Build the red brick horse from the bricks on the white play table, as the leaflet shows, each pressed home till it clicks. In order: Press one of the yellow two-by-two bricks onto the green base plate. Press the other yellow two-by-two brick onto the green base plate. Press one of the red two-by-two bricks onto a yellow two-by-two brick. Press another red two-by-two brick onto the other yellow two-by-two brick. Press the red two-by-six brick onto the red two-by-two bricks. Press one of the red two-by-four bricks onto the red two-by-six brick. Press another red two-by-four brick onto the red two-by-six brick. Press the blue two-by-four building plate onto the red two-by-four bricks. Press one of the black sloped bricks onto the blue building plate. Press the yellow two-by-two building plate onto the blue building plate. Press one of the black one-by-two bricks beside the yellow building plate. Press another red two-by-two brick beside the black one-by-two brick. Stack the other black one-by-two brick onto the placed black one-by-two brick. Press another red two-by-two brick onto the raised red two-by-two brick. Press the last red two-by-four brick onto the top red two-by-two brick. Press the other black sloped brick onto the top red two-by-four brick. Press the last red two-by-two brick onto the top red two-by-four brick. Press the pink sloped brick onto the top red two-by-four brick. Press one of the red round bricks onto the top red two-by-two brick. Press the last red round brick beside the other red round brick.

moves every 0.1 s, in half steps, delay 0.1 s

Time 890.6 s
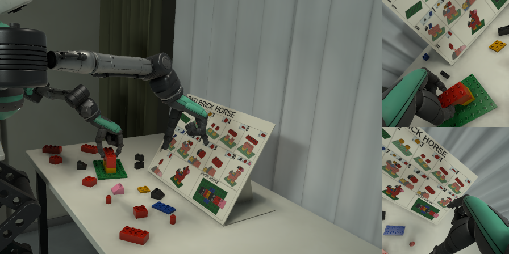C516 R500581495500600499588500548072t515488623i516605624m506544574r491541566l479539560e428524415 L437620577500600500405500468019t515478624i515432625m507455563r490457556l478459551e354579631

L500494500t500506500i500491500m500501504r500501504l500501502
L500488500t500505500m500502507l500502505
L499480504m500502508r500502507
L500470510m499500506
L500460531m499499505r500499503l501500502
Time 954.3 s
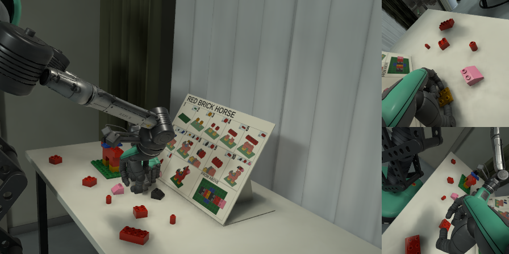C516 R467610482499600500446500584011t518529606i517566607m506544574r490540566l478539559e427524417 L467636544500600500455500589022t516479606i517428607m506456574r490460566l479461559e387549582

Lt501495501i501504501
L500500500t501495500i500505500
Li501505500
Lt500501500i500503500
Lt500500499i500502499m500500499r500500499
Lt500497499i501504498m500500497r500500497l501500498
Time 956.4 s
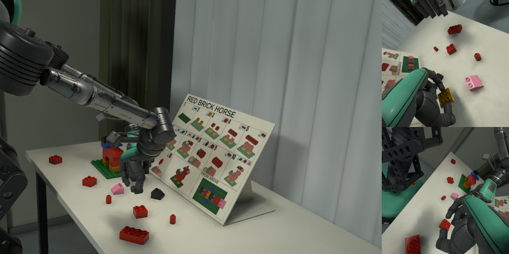C516 R467611482499600500446500584011t518529606i517566607m506544574r490540566l478539559e427524417 L463623546500600500443500582016t517475607i517433608m507455563r490458557l478458551e382547599

L455462517493440506500
L453466520493440504500
L456468523493440504500
L457470529493438504500
L460472535494438501500
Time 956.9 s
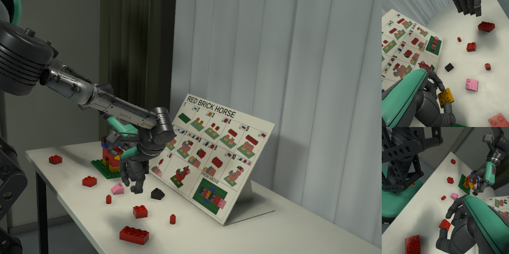C516 R467611482499600500446500584011t518529606i517566607m506544574r490540566l478539559e427524417 L449613553499600492406501534016t517475607i517433608m507455563r490458556l478458550e364547618

L463474538494438501500e442520518
L463474540494438501500e449516512
L466476544494438499500e453516508
L468480545496440499500
L471482549496442499500
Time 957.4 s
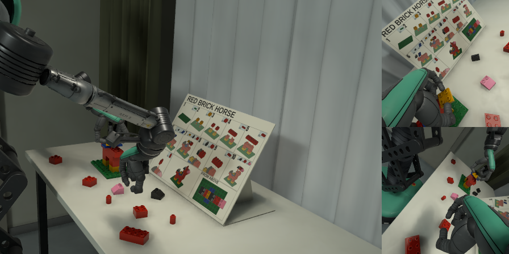C516 R467610482499600500446500584011t518529606i517566607m506544574r490540566l478539559e427524417 L441607563505599487401503483016t517475607i517433608m507455563r490458556l478458550e351551622

L476488554496448499500
L483494557496458501500
L491504547498474500500
L498512531500490500500
L502510518t499494498i502508496r499499500
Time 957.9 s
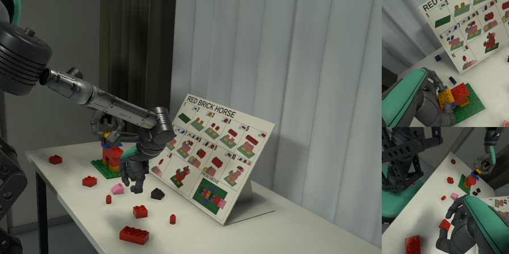C516 R467610482499600500446500584011t518529606i517566607m506544574r490540566l478539559e427524417 L436605576511599487414503449016t517475607i517433608m507455563r490458556l478458550e342553623

L501504506
hold
hold
L508520509499494506500
L516538517498490511500e522504489
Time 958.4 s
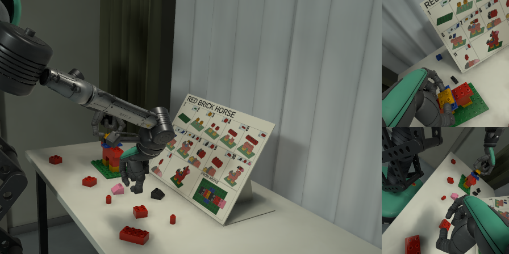C516 R467610482499600500446500584011t518529606i517566607m506544574r490540566l478539559e427524417 L436606577510599487414502448016t516475607i518433608m507455563r489457556l478458550e342553623

L513530516498492509500
L506514509
L501508504
L500506502
hold
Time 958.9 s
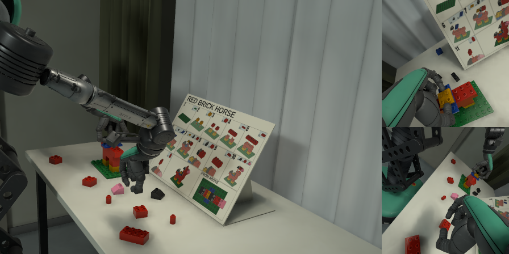C516 R467610482499600500446500584011t518529606i517566607m506544574r490540566l478539559e427524417 L439612580506599486417497444016t517475607i518433608m507455563r489457556l478458550e345554622

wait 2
L500502500t500497499i500504499
L498500498t500500501i500501500
Lt500501500i500499500
L498498500t500502500i500498500
L500488500t500503500i500497500
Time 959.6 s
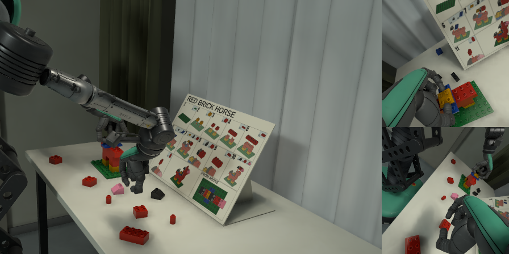C516 R467611482499600500446500584011t518529606i517566607m506544574r490540566l478539559e427524417 L439612580506599486417497444016t516475607i518433608m507455563r489457556l478458550e345554621

L500478500502500500500t501496499i500503500m500501512r501503510l501503509
L496480501504500501500t501494499i500505500
L493492504507500505500
L495498503509500504500i500505500
L498500500509500504500
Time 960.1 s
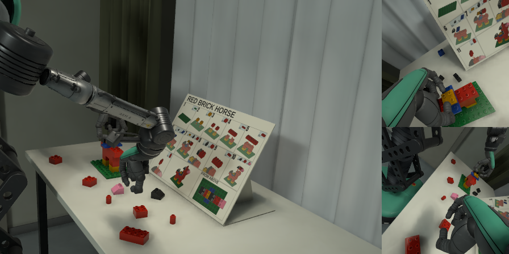C516 R467610482499600500446500584011t518529606i517566607m506544574r490540566l478539559e427524417 L438609581504599489417498444011t517472606i518435608m507457574r490460566l479461559e345553622

L500500498509500504500t500499500
L502500498509500504500t500498500
L502500498509500504500t500497500
L500502500509500502500t500499499i500502499m500500499
L500508500506502501500t501497498i501505498m500500497r500500498l500500498
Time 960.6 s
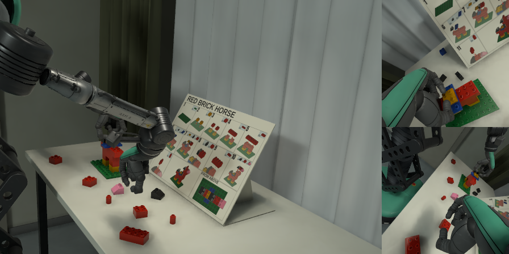C516 R467610482499600500446500584011t518529606i517566607m506544574r490540566l478539559e427524417 L437609581501600497417499444006t517469606i518439608m507456575r490460566l479461559e348554620

L500516498t500501500i500501500m499500500r499500500l500500501
L500526498t500497499i500502499m499500500r500500499l500500499
L498532500t499500500i499497501m500500502r500500501l500500501
L498532500t499500501i499497502
hold
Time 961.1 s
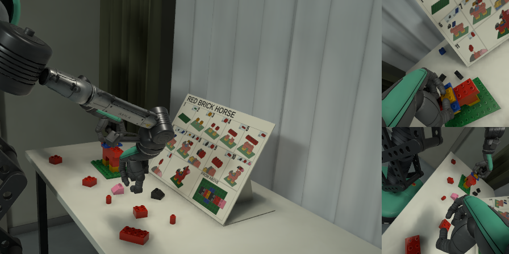C516 R467610482500600500446500584011t518529606i517566607m506544574r490540566l478539559e427524417 L438612581501600500417501445002t519466604i519442605m506457574r490460565l479461559e349555619

Lt498501503i499496504
hold
L496522501t498501504i499495505
L498508500
L498492500t497503505i498495506e507494505
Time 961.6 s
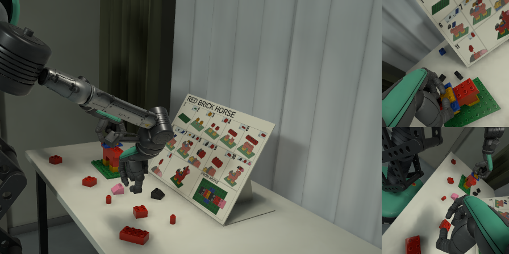C516 R467610482500600500446500584011t518529606i517566607m506544574r490540566l478539559e427524417 L438612580502600500417502445002t519466603i519441604m506457574r490460566l478461559e349555619

L500484502t497504505i498494506
L500478502t498506503i498493504
L500474500t501505500i500496499
L500472500t501503498i500499497
L500466500i501501497
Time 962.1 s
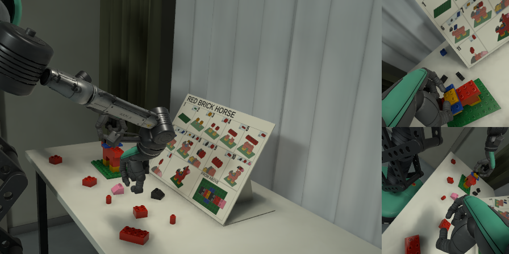C516 R467610482499600500446500584011t518529606i517566607m506544574r490540566l478539559e427524417 L438608581500600500417500445011t516471609i517433611m506457574r490460566l478461559e350554620

L500462500t501500498
L500474500i500501499
L500490500
hold
hold
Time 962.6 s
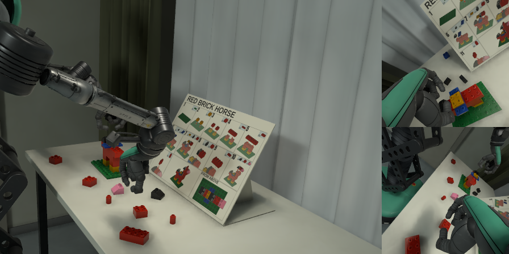C516 R467610482499600500446500584011t518529606i517566607m506544574r490540566l478539559e427524417 L438601580500600500417500445011t517472606i517434608m506457574r490460566l478461559e350552621

Lt500501501i500499502
Lt500506509i498491511
Lt500520517i497476517
Lt499532517i498468514
Lt501531509i500474506
Lt498522500i501485499
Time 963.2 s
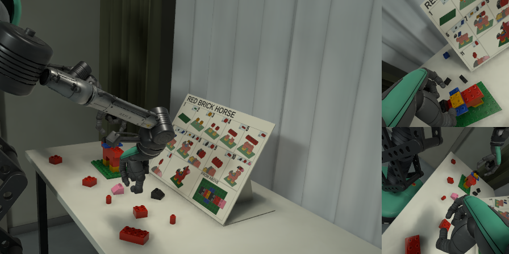C516 R467610482499600500446500584011t518529606i517566607m506544574r490540566l478539559e427524417 L438601581500600500417500445041t518490623i514411625m506457574r490460566l478461559e350552621

Lt498511497i501493498
hold
Li500497499
hold
hold
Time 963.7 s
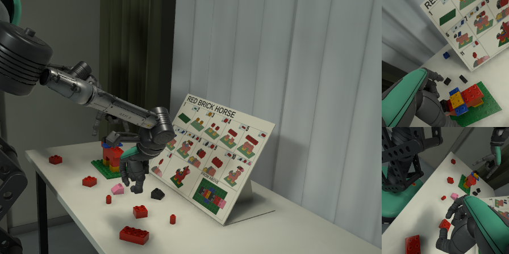C516 R467610482499600500446500584011t518529606i517566607m506544574r490540566l478539559e427524417 L438601580500600500417500445072t515512623i515394624m506457574r490460566l478461559e350552621

L500492500t500491502i500502501
L504484501t500485502i500508502
L517478505500498500500t500483501i500511501
L534478505502498502500t500487500i500512501
L553490508505496503500t500489500i500511500e550492484
L567508511507492505500t500492500i500512500e562494471
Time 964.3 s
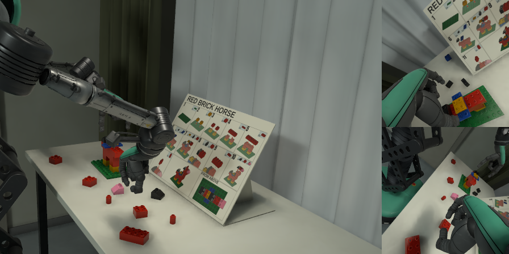C516 R467610482499600500446500584011t518529606i517566607m506544574r490540566l478539559e427524417 L441597581500600501417500444049t515495624i515406625m506457574r490460566l478461559e353552620

L572526512509488506500t500490500i500511500e565500458
L567540511509488506500i500511500e561502451
L555554509509488506500t500496500i500505500
L542564506509488506500t500498500i500505500
L527568503509490506500m500500499
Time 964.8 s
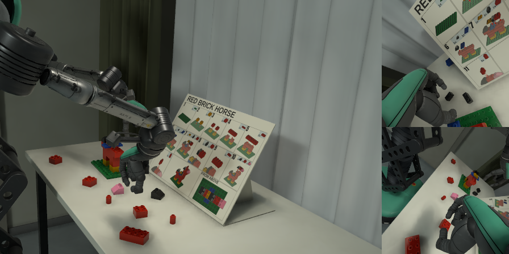C516 R467610482499600500446500584011t518529606i517566607m506544574r490540566l478539559e427524417 L460607585492599508424499435029t515483624i515422626m506457574r490460566l478461559e372552607

L515564501507492505500t500494499i500508499m500500497r500500498l501500498
L506554501505494503500t500499500i500502500m499500500r499500500l501500500
L502542502i500499500m500500501
L500528500502498500500r500500501l500500501
L498518498
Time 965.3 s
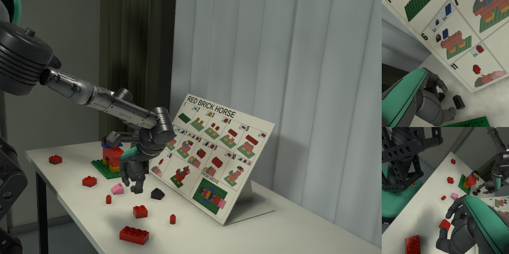C516 R467611482499600500446500584011t518529606i517566607m506544574r490540566l478539559e427524417 L463620585487598512428499431024t515481624i515426625m506457574r490460566l479461559e375554599

L498508500
hold
hold
L500500500
L500502500
L496516499
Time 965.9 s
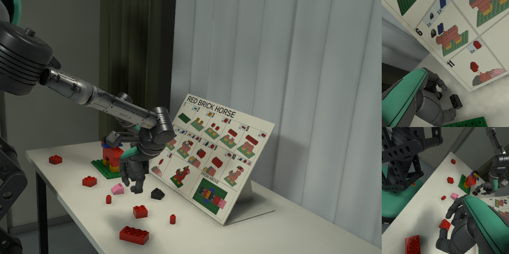C516 R467610482499600500446500584011t518529606i517566607m506544574r490540566l478539559e427524417 L463623585488598513428500431026t515482624i515424625m506457574r490460566l479461559e375555598

L492530500t500497500i500503500
L492534500t500495500i500505500
L496528501t500495500e501502496
L500518500t500495500i500505500
L502506500t500496500i500505500
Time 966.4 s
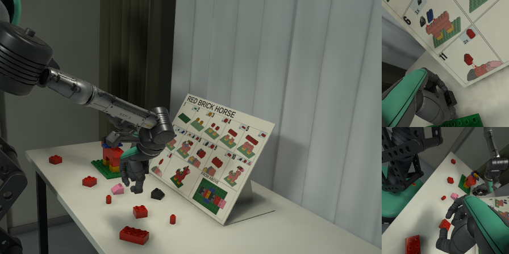C516 R467611482499600500446500584011t518529606i517566607m506544574r490540566l478539559e427524417 L461630585487598513428500431020t515478624i515428625m506457574r490460566l479461559e375556596

Lt500496500i500505500
L500500500t500501500i500501500
Lt500495499i500506499m500500499r500500499
Lt501489497i501512497m500500497r500500497l500500498
L500498500t501484496i502515496l501500497
L500484500m500500497r500500497
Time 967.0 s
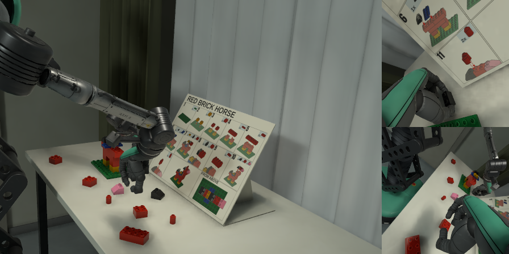C516 R467610482499600500446500584011t518529606i517566607m506544574r490540566l478539559e427524417 L461631585488598513428500431015t515474624i515433625m507456572r490460564l479461558e375556596

L500466498500502500500t501484496i502516495m500500497r500500497l501499497
L500440488500504500500m500500497r500500497
L497418476500508500500m500500497r500500497l500500498
L489410457502512502500i502515496m500500497r500500497l500500498
L478412439502516502500e504484518
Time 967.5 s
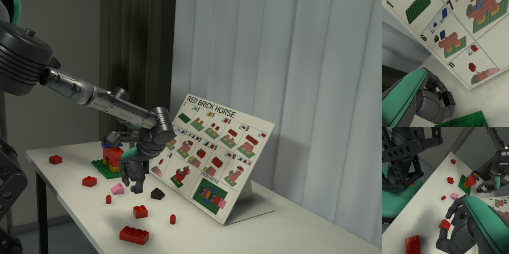C516 R467610482499600500446500584011t518529606i517566607m506544574r490540566l478539559e427524417 L461614580489598514424500435015t515474624i515433625m507456568r490460560l479461554e374554601

L455426429502518502500m500500497r500499498l500499498e497490517
L436442433502516502500e485500517
L426466458502514502500m500500497r500499498l500499498e474508524
L430486486500510502500e465508529
L450504506
